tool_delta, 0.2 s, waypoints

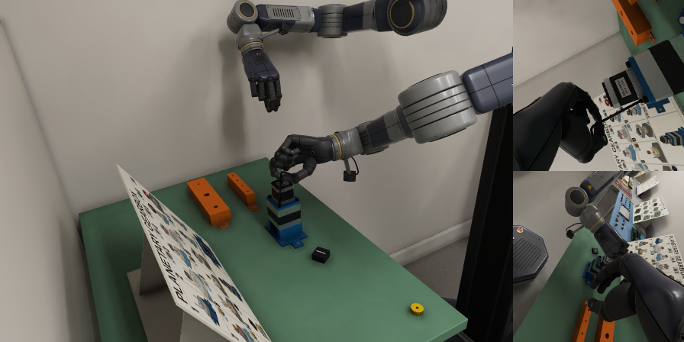R 4 354 1016, 0 100 0, 36 0 -93, 14, tips 15 32 124, 23 61 126, 6 61 125, -10 40 66, -22 39 60. L 8 431 763, -62 18 -76, 79 13 -61, 0, tips 18 -37 106, 19 -52 108, 7 -43 70, -9 -40 62, -21 -39 56. Base. Camera 607, -4 47 88, 100 9 0

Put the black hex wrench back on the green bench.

R500500500500500500501t500500500m500500500r500500500l500500500 L500500500t501497499i500503498m500500498r499500499l500499499 B500500500
